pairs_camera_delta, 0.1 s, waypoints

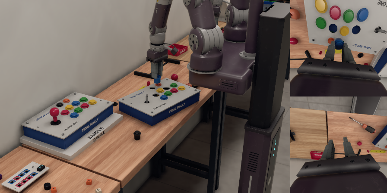R 358 -355 2152, 1 90 44, -26 43 -87, 32. L 55 -102 1925, 0 90 45, -67 33 -66, 26. Base. Camera 893, -1 -90 -44

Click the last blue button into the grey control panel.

R: position x=+0 y=+0 z=+0 rotation rx=+0.3 ry=+0.0 rz=+0.2 | L: position x=+43 y=+16 z=+5 rotation rx=-0.1 ry=+2.5 rz=+0.9 grip=-25 | base forward=+0 left=+0 turn_left=+0.0
